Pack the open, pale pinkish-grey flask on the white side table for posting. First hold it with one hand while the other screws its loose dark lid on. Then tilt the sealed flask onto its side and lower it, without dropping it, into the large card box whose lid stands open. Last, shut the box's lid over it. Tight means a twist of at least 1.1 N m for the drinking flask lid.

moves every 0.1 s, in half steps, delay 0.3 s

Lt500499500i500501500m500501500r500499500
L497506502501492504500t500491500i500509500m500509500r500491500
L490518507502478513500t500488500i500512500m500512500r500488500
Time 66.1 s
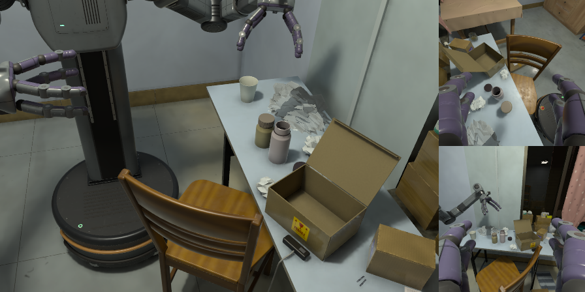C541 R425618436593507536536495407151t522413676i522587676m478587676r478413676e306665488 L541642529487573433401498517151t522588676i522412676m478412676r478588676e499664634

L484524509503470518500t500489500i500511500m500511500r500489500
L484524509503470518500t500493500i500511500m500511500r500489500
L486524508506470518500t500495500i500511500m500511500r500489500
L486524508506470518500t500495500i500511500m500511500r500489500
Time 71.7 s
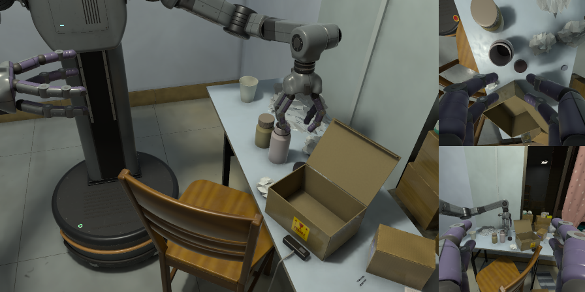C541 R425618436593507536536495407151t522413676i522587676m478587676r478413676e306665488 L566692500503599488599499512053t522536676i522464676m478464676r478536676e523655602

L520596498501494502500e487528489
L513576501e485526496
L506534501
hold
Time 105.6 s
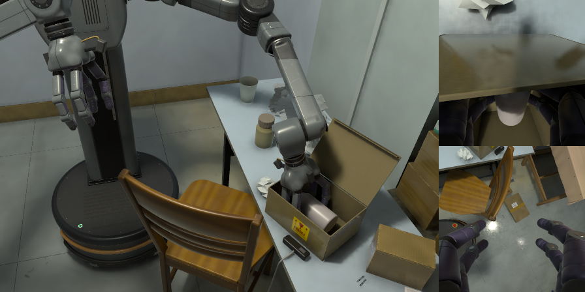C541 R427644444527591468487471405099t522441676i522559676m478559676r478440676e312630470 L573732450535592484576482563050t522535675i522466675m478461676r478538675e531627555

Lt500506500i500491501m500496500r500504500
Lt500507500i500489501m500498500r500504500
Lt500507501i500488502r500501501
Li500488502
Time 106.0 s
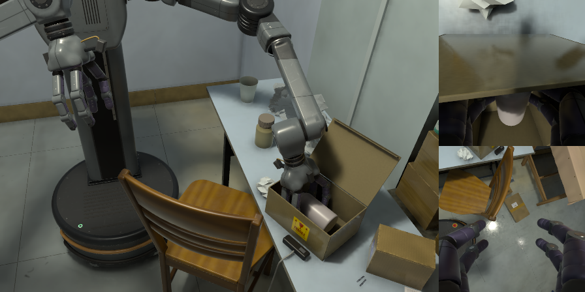C541 R427644444527591468487471405099t522441676i522559676m478559676r478440676e312631470 L573732449535592484576482563054t522538675i522465674m478458676r478542675e531627555

Lt500505500i500487502
Lt500504500i500486502r500499500
Li500485502
hold
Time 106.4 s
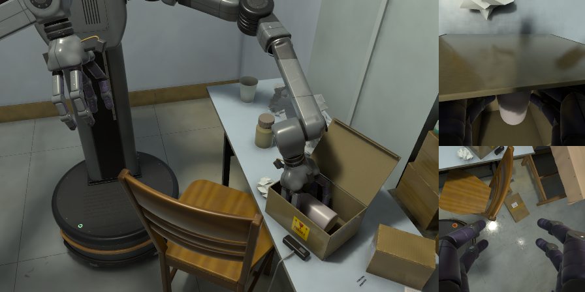C541 R427644444527591468487471405099t522441676i522559676m478559676r478440676e312630470 L572732449535592484576482563062t522543676i522462674m478457676r478545676e531627555

Li500485502
L501500502i500484502
L501486502t500503499m500498500
L501468502i500486502
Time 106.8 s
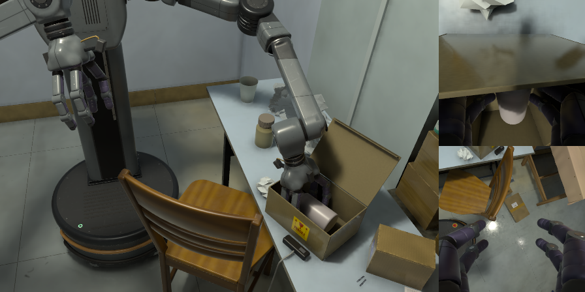C541 R427644444527591468487471405099t522441676i522559676m478559676r478440676e312630470 L572731449535592484575482563066t522544676i522460675m478457676r478544676e531627555

L502450499t500500499i500495500m500501500r500499500e508476514
L499434498t500494499i500512498m500508499r500492499e508472511
L498416501t500485498i500527495m500520496r500480496
L497404500t500483498i500530495m500523495r500476495
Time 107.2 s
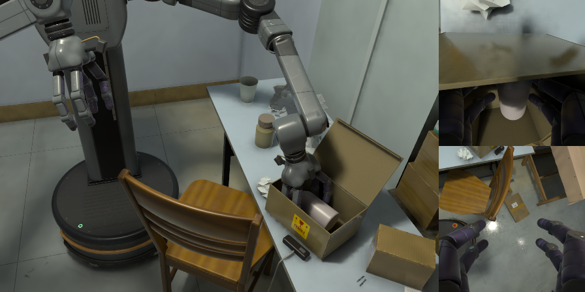C541 R428644444527591468487471405099t522441676i522559676m478559676r478440676e312631470 L573727450535592484576482563082t522546676i522445677m478457676r478544676e531626556

L502398499t500495499i500512498m500508498r500492498
L502396499t500515502i500486502m500482503r500517503
L503396500498500501500t500526502i500471503m500467504r500533504
L504396499t500521501i500475502m500472502r500528502
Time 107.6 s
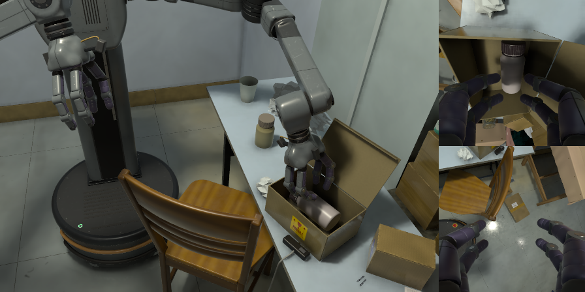C541 R427644444527591468487471405099t522441676i522559676m478559676r478440676e312630470 L572708450535592484576482563039t522530674i522472673m478477672r478524672e533619561

L521402502m500484500r500516500
L542412504498500501500t500503500m500494500r500506500
L570432505497500500500i500498500
L589450505e495482489
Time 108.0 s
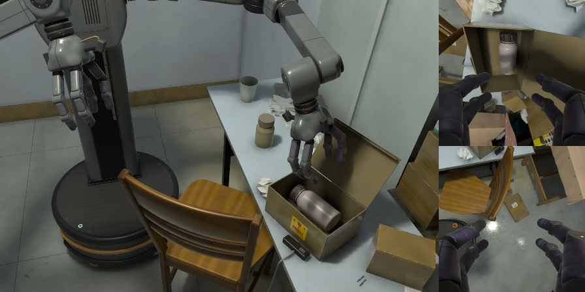C541 R427644444527591468487471405099t522441676i522559676m478559676r478440676e312630470 L574685450535592482576483563090t522555676i522446676m478447676r478554676e535614565

L596464508
L597472509497500500500
L590502512
L579534518
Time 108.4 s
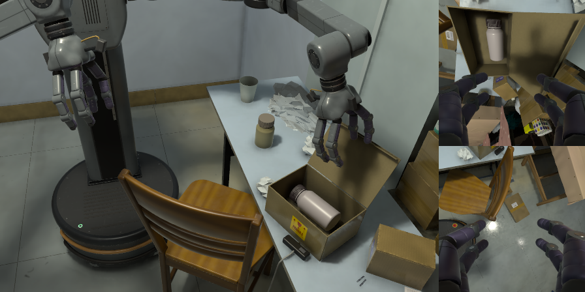C541 R428644444527591468487471405099t522441676i522559676m478559676r478440676e312630470 L590671451534592481576484563094t522557676i522443676m478443676r478557676e535611565

L552564517
L524580513
L501582502
L490570493
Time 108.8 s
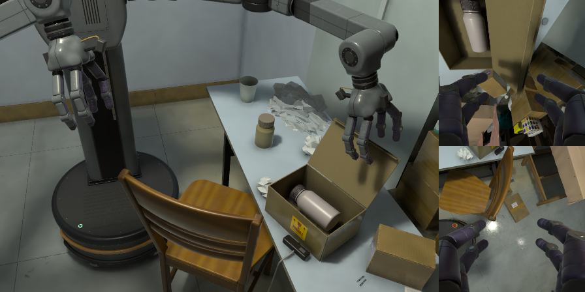C541 R427644444527591468487471405099t522441676i522559676m478559676r478440676e311630471 L609674454534592481576485563094t522557676i522443676m478443676r478557676e533611559

L490540493
L496512498
hold
hold
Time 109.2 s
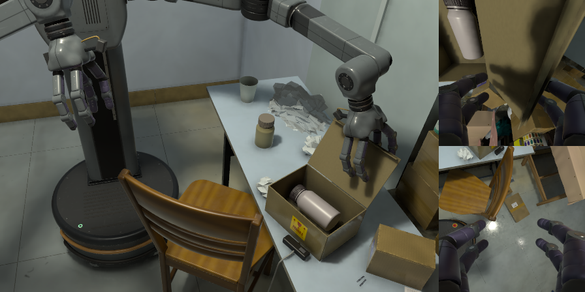C541 R428644444527591468487471405099t522441676i522559676m478559676r478440676e311630471 L609690454534592481576485563094t522557676i522443676m478443676r478557676e533617558

hold
L471482474r500499500
L443464447t500496500i500504500m500504500r500496500
L428456436t500495500i500506500m500506500r500494500
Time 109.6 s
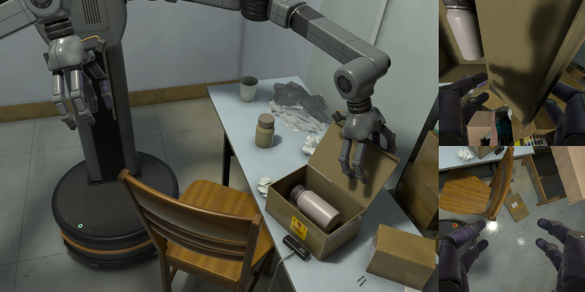C541 R427644444527591468487471405099t522441676i522559676m478559676r478440676e312630471 L609691454535592480576485563094t522557676i522443676m478443676r478557676e533617558

R497500500 L427460439t500489499i500516499m500516499r500485499
L425474443t500495500i500505500m500505500r500495500
L422488442t500493500i500505500m500505500r500495500
L425508443i500505501m500505501r500495501
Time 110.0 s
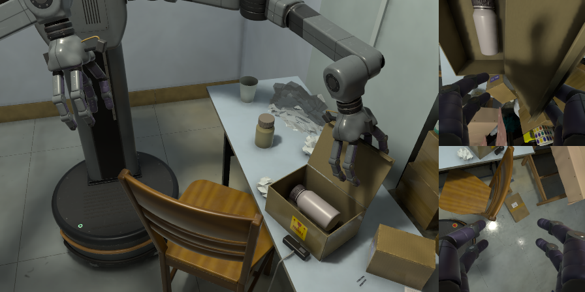C541 R427644444527591468487471405099t522441676i522559676m478559676r478440676e312630470 L597683443535592480576485563086t522553676i522448676m478448676r478552676e532615554

L425524443t500496500i500505500m500505500r500495500e482498457
L431544448t500496500i500505500m500505500r500495500
L439558455t500496501i500504500m500505500r500495500
L450574464t500496500
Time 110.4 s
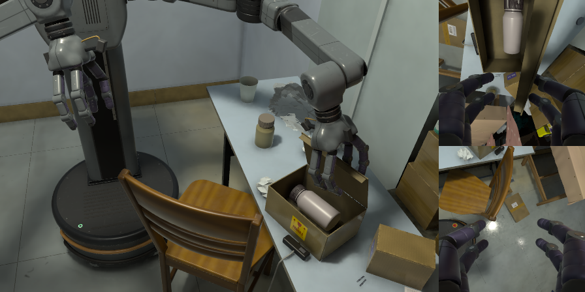C541 R428644444527591468487471405099t522441676i522559676m478559676r478440676e312630471 L580683431535592480576485563068t522544675i522457676m478457676r478544676e529614546

L460578472t500498500i500504500m500503500r500497500
L473564480t500491498i500514497m500513497r500487497
L485544489t500497500i500504499m500505499r500495499
L491532494t500500501i500497501m500497501r500503501
